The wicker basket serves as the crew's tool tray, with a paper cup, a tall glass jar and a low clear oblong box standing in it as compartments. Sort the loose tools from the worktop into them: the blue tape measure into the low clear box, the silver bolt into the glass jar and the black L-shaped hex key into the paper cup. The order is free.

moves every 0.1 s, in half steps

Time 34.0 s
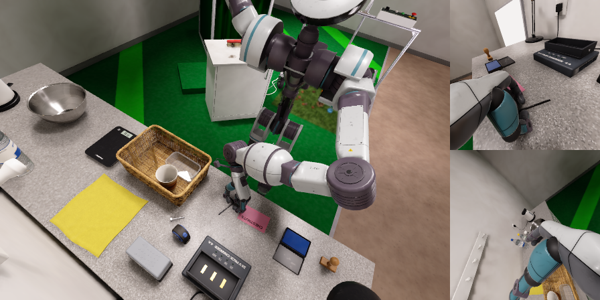C552 R472552447452530417426538556119t521486652i530630654m506630655e493549581 L532729356474594477434500575007t524461633i527422635m509446592e602625328

L500508500
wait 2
Lt499500502i499500501
hold
Lt499498501i500501500
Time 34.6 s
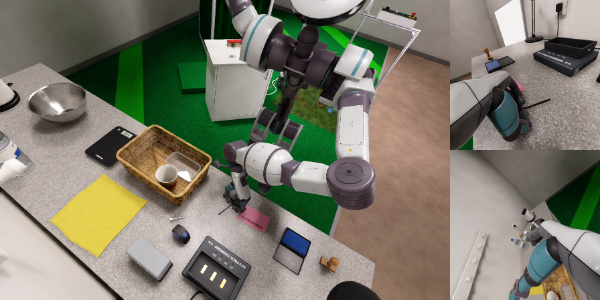C552 R472552447452530417426538556119t521486652i530630654m506630655e493549581 L532729357474594477434500575006t525461633i526423635m509446592e602625328

Lt500496501i501504500
Li501505500
Li500505500
Lt499498500i500505500
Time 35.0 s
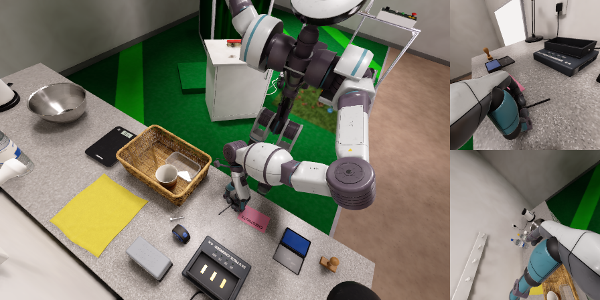C552 R472552447452530417426538556119t521486652i530630654m506630655e493549581 L532729357474594478434500575000t525457633i527428635m509446592e602625328

Lt499498500i501505500
Lt499497500i501505500
L502504498t499497501i500505500
Lt499497501i500503500
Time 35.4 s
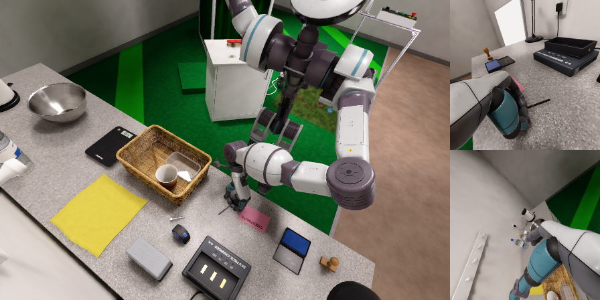C552 R472552447452530417426538556119t521486652i530630654m506630655e493549581 L532729356474594478434500575000t525455633i528434635m509446592e603625328

Lt499497501
Lt499500500
Lt500499499i501503498m500500498
Lt500498499i501504498m500501496
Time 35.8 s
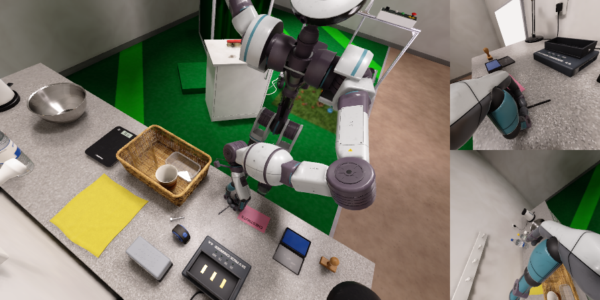C552 R472552447452530417426538556119t521486652i530630654m506630655e493549581 L532729356474594477434500575000t525454632i528435635m509446591e603625328

hold
Lm500500496
Lm500500496
Lm500500496
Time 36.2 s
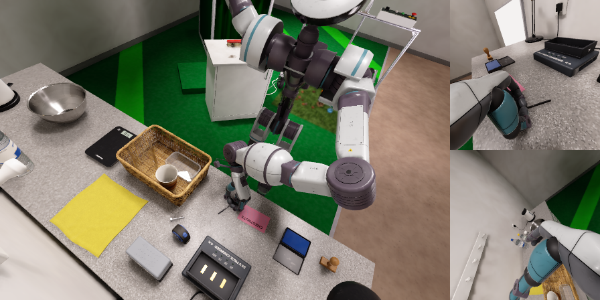C552 R472552447452530417426538556119t521486652i530630654m506630655e493549581 L532729356474594477434500575000t525454632i528435635m509446586e603625328

Lm500500496
hold
Lm500499497
hold
hold
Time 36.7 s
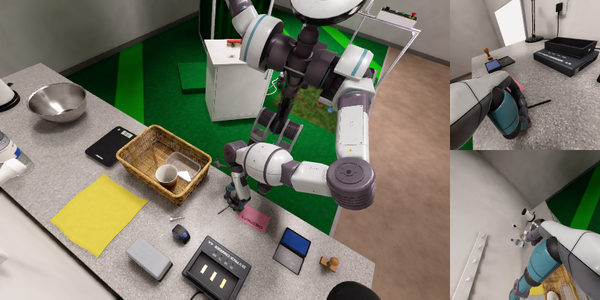C552 R472552447452530417426538556119t521486652i530630654m506630655e493549581 L532729356474594477434500575000t525454633i528435635m509445581e603625328

L500502500
L500500500
L500494498
L500486498
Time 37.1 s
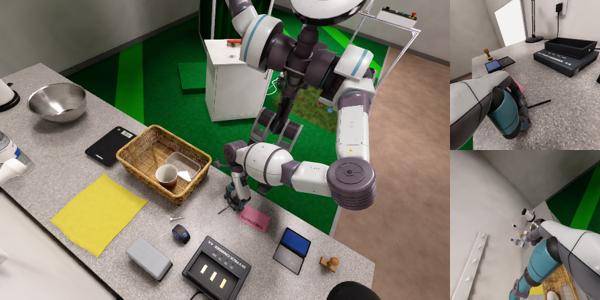C552 R472552447452530417426538556119t521486652i530630654m506630655e493549581 L532728356474594477434500575000t525454633i528435635m509445581e603625328

L500474500t500498499i500502499m500500501
L500466502m500500502
L500460500m500500503
L500460500
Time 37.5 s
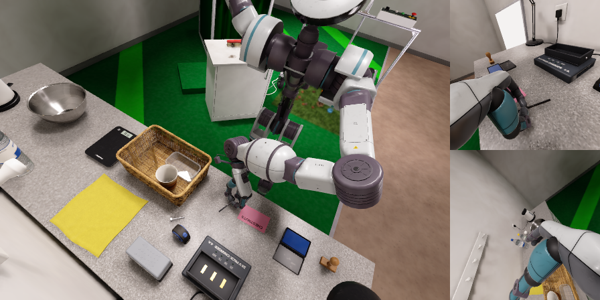C552 R472552447452530417426538556119t521486652i530630654m506630655e493549581 L532721356474594477434500575000t525454633i528435636m509445584e604620327

L500470500
L500480500
hold
hold
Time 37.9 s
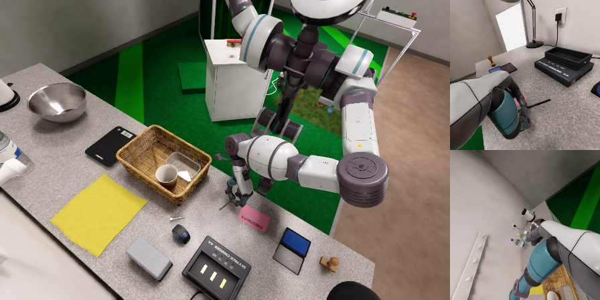C552 R472552447452530417426538556119t521486652i530630654m506630655e493549581 L532717356474594477434500575000t525454633i528435636m509445584e605617327

hold
hold
L498492500504498500500
L498484500508494500500
L494470500512490500500
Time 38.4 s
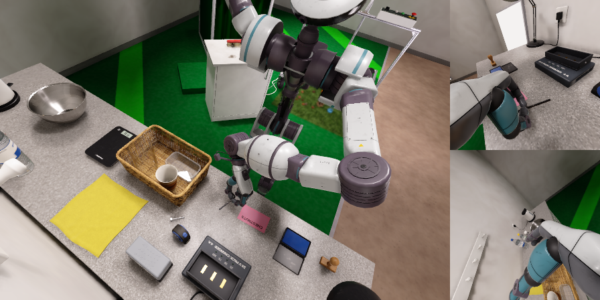C552 R472552447452530417426538556119t521486652i530630654m506630655e493549581 L532715356474594479433498574000t525454633i528435636m509445584e606617327

L492462500518484497500
L484452500524480497500e514466498
L480448501528478499500e504442502
L474446503528478499500e500448502
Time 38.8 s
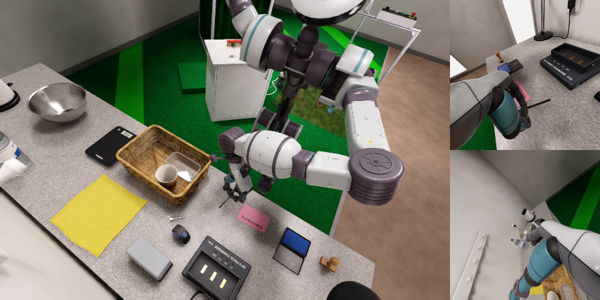C552 R472552447452530417426538556119t521486652i530630654m506630655e494549582 L529706357477597491423488563000t525454633i528435636m509445584e608609326

L472450505528478497500m500500501e502476502
L466452507528478497500t500497499m500501500e500492500
L464452505528478499500i500503499m500500499
L464458509528476499500i501503498m500500498
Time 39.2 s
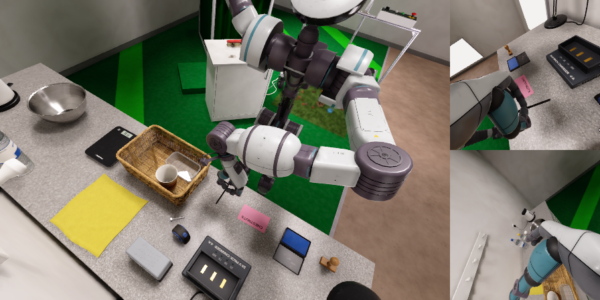C552 R472552447452530417426538556119t521486652i530630654m506630655e493549581 L523696360479598507414478546000t525454633i528435636m509446584e608606327

L460456507528476499500t501496499i501504498m500499497
L458458509528478499500
L458462509528478499500
L458464509528476499500
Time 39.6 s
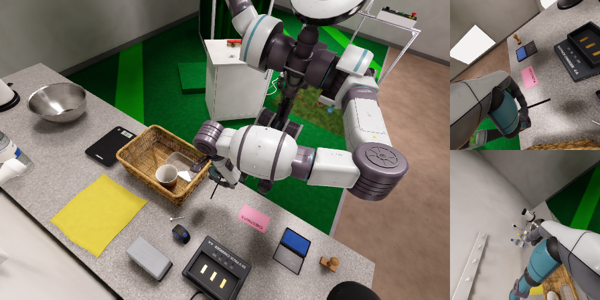C552 R472552447452530417426538556119t521486652i530630654m506630655e493549581 L515688362478595521408473529000t525454633i528435636m509445581e605607327

L458466509528476499500
L456468511528478499500
L454468513528478499500
L454470513528476499500
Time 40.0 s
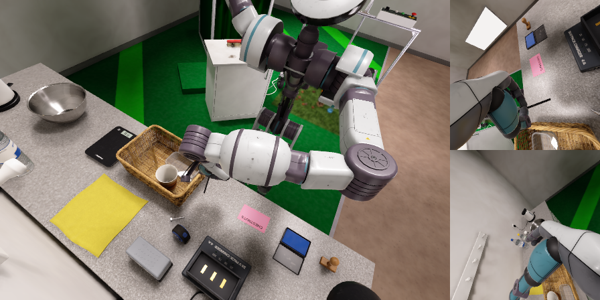C552 R472552447452530417426538556119t521486652i530630654m506630655e493549581 L504679365474589537405470504000t525454633i528435636m509445581e601611328

L454472513528476499500
L454474513526478499500
L454476511526478499500
L452478513526478501500
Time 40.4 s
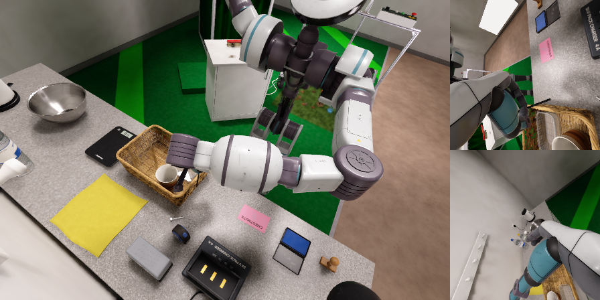C552 R472552447452530417426538556119t521486652i530630654m506630655e493549581 L494673369468581548405473482000t525454633i528435636m509445581e595615330

L452480513528478501500e480520509
L452482515528478501500
L450486515528476499500
L448490517528476499500
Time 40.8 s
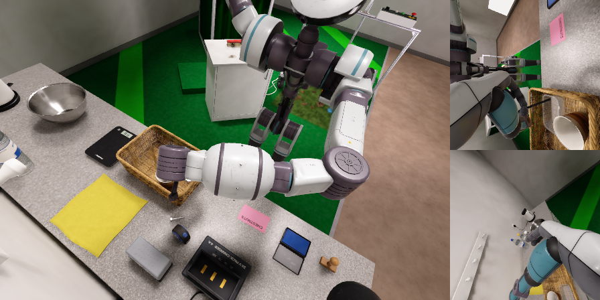C552 R472552447452530417426538556119t521486652i530630654m506630655e493549581 L484668372459571557410480461000t525454633i528435636m509445581e590620333

L448492517526476499500
L448498517526478501500
L450506517528478501500
L454518517526478501500
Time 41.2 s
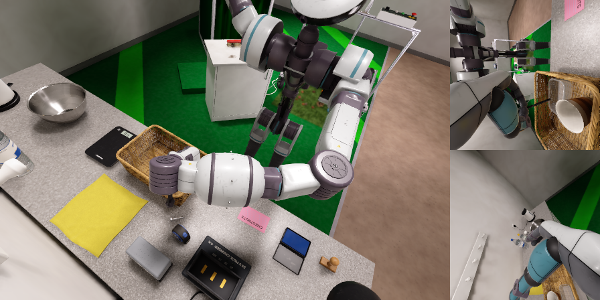C552 R472552447452530417426538556119t521486652i530630654m506630655e493549581 L472667377450560563418490444000t525454633i528435636m509445581e585628335

L458528515524478499500
L466540509520482499500
L476548509514488502500
L488554506508492502500
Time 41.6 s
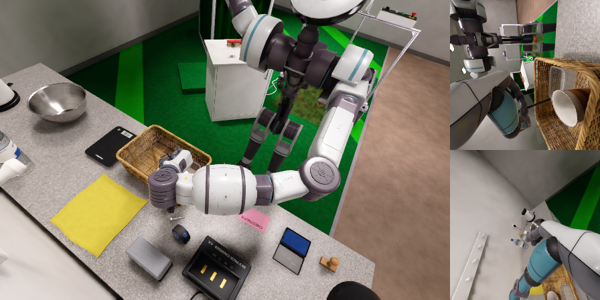C552 R472552447452530417426538556119t521486652i530630654m506630655e493549581 L464675379443551564425500434000t525454633i528435636m509445581e583638338

L494554502t500498498i500503498
L500552500t500498499i500502499m500500502
L500550500
L500548500m500501503
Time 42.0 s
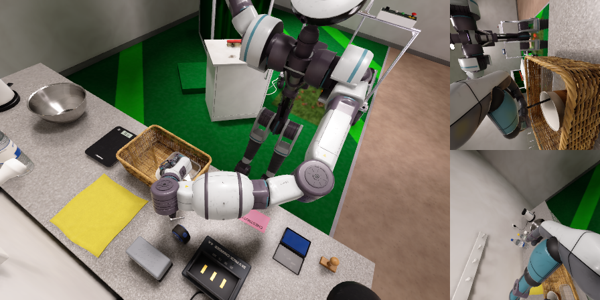C552 R472552447452530417426538556119t521486652i530630654m506630655e493549581 L464685380441550564426500432000t525454633i528435636m509445583e583645340

L500544500
L500538500
L500528500
L500518500
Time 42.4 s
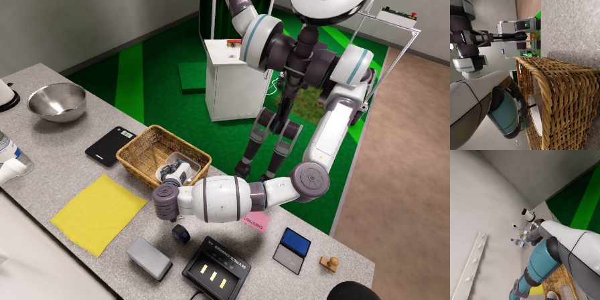C552 R472552447452530417426538556119t521486652i530630654m506630655e493549581 L463693379441550564426500432000t525454633i528435636m509446585e582649342

L502510500
hold
L500500500
hold
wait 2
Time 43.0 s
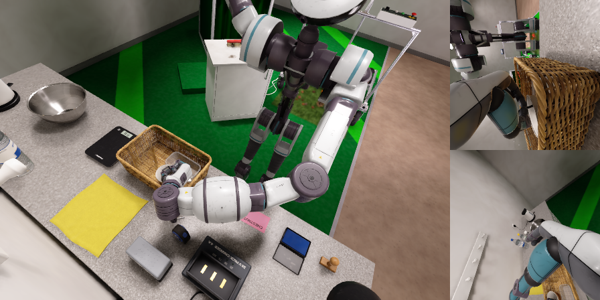C552 R472552447452530417426538556119t521486652i530630654m506630655e493549581 L464695379441550564426500432000t525454633i528435636m509446585e582649342

Lt500499500i500501500
Lt500501500i500499500
hold
Lt500501500i500499500
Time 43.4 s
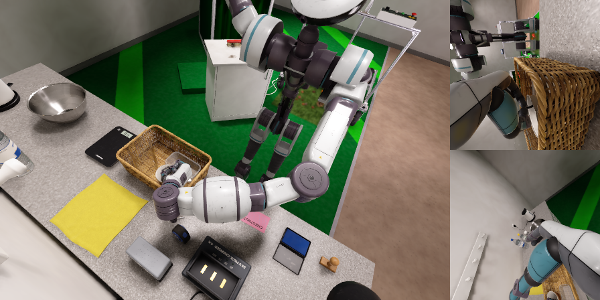C552 R472552447452530417426538556119t521486652i530630654m506630655e493549581 L464695379441550564426500432000t525454633i528434636m509446585e582649342

Lt500502500i500498500
Lt500504500i499496500
Lt500507500i499492500m500500502
Lt500510501i499489500m500500505
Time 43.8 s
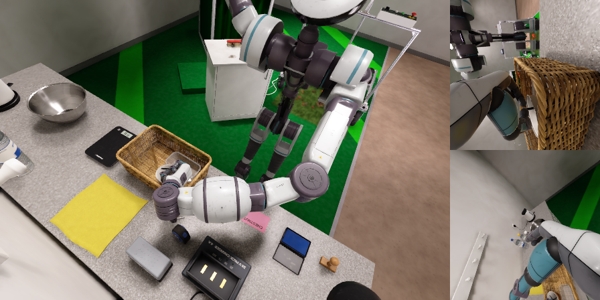C552 R472552447452530417426538556119t521486652i530630654m506630655e493549581 L464695379441550564426500432001t525459633i527430636m509446585e582649342

Lt500509500i499490500m500500503
Li499493499m500500505
Lt499502499m500500504
hold
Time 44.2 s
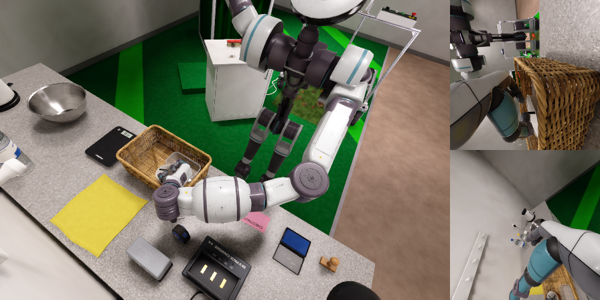C552 R472552447452530417426538556119t521486652i530630654m506630655e493549581 L464695379441550564426500432014t525467633i526419635m509446591e582649342

L500500500496500498500e498486498
L500500500494500494500e494480496
L498498500488500488500
L500502502484500484500
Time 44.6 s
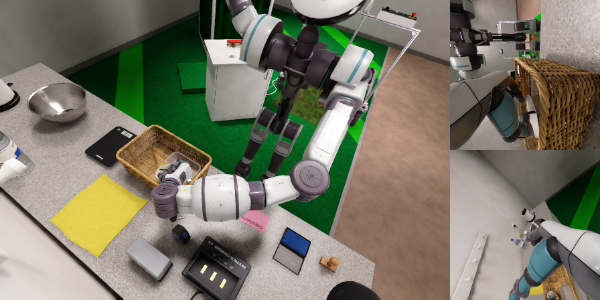C552 R472552447452530417426538556119t521486652i530630654m506630655e493549581 L464695379444555561426500432014t524467633i526419635m509446592e581646341

L498494502479500481500
L498498502475500477500
L498494502473500475500m500500501
L498488502473500475500
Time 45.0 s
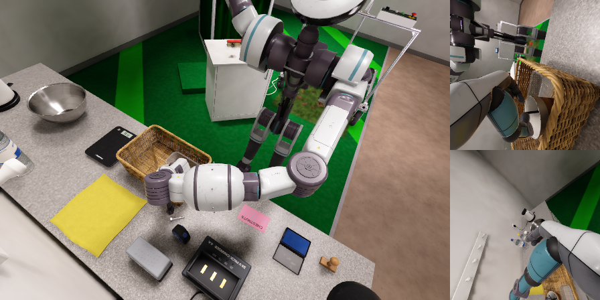C552 R472552447452530417426538556119t521486652i530630654m506630655e493549581 L464695379454573550427500432014t524467633i526419635m509446592e575636342

L498474502473500475500
L498462502473500475500
L498454500475500477500t500499500
L498456502479502481500t500498500
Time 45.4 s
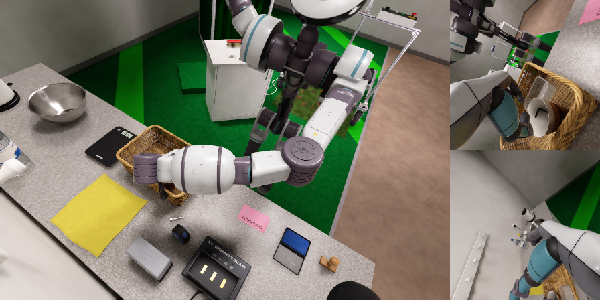C552 R472552447452530417426538556119t521486652i530630654m506630655e493549581 L464690379466587537427500432014t524467633i526419635m509446593e568624346

L498466502484500486500t500498500
L498478502490500490500t500498500
L500490498
hold
